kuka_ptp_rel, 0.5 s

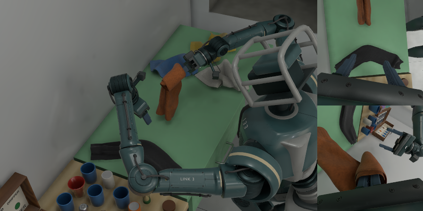R joints 102 68 -89 128 93 -21 -125, 453 -91 1008, 52 82 -25, -47 52 71, 4. L joints 98 34 -65 85 108 -103 -50, 479 114 995, -1 -35 -94, -95 30 -10, 70. Torso joints 220. Base. Camera -221 1115 2174, 38 -62 -68, -89 -46 -8

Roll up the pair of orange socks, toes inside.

R: PTP_REL {A1 -3.76, A2 1.45, A3 0.63, A4 1.35, A5 -9.21, A6 8.39, A7 -12.51}
R: GRIP(0.0)
